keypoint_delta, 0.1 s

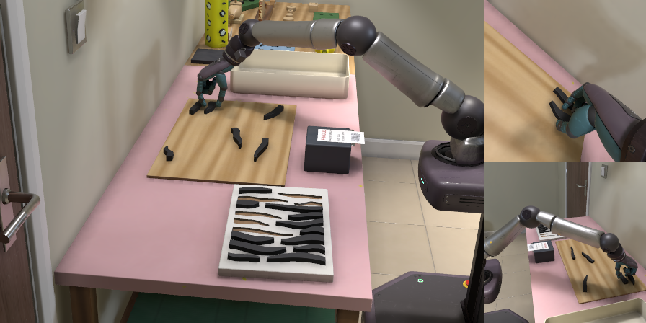R -76 742 1983, 0 100 0, -100 0 4, 14, tips 15 26 125, 15 67 125, 6 44 74, -10 40 66, -22 39 60. Base. Camera 774, 1 42 91, 100 -2 0

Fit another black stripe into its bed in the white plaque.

R500505500491500500509500499t500507500i500495500m500500500r500500500l500500500
